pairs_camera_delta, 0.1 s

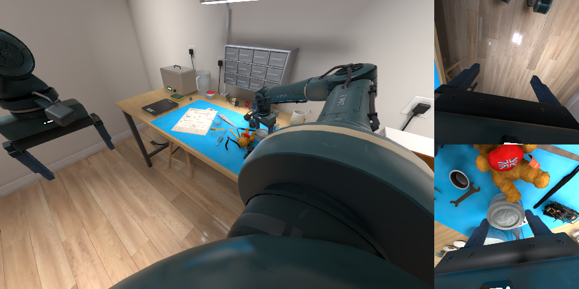R 245 -69 760, 23 66 72, -51 -54 66, 78. L -315 30 336, 0 76 65, -63 50 -59, 110. Camera 1251, 0 -76 -65

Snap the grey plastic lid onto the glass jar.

R: position x=+0 y=+5 z=+4 grip=-13 | L: position x=+0 y=+0 z=+0
